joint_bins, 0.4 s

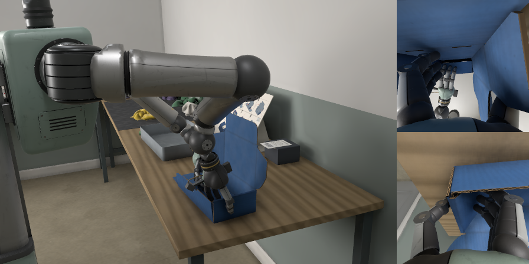R joints 86 21 -118 105 -61 -28 88, 494 -96 868, 29 -3 -96, 11 99 0, 46, tips 0 -29 145, 23 40 147, 0 34 147, -23 28 147. L joints 73 30 -128 59 7 54 -40, 581 96 862, -9 -86 -51, 97 -19 14, 86, tips 0 53 145, 23 -50 147, 0 -51 147, -23 -51 147. Torso joints 825. Base. Camera -84 -971 1425, 47 83 -29, 86 -50 -5

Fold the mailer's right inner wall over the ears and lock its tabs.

128 132 127 131 129 127 126 76 128 133 128 128 128 128 128 128 128 128 132 128 128 128 128 128 128 128 128 171 128 128 128 128 128 128 128 128 128 128 128 128 128 128 128 128
